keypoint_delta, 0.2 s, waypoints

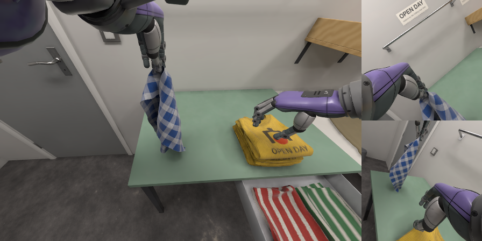R 237 247 217, -9 99 10, -67 -14 72, 41, tips 15 19 124, 21 75 125, 4 75 125, -13 76 121. L -49 100 276, 4 93 36, -11 36 -93, 0, tips 15 -40 126, 22 -50 126, 4 -48 126, -13 -47 122. Base. Head 0 45. Camera 1250, 0 71 71, 100 0 0

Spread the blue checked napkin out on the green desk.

R500500500497499503503501497t500500500m500500500r500500500 L502521519500502491500503491t504460479i496523488m501512493r500499500 B500500500
